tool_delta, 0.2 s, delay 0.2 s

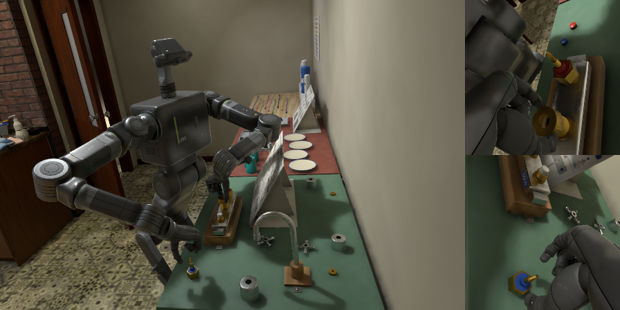R -216 661 850, 0 100 0, 72 0 70, 31, tips 15 15 124, 15 78 125, 6 43 74, -10 40 66, -21 39 60. L -107 626 1143, 0 100 0, 46 0 -89, 21, tips 14 -21 124, 15 -71 125, 7 -45 63, -10 -43 56, -22 -42 51. Base. Camera 747, -4 36 93, 99 11 0

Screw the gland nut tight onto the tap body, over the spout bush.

R500500500500500500501t500500500i499500500m500500500r500500500l500500500 L500500508500500500485t502480495i502519495m500500500r500500500l501500500 B500500500
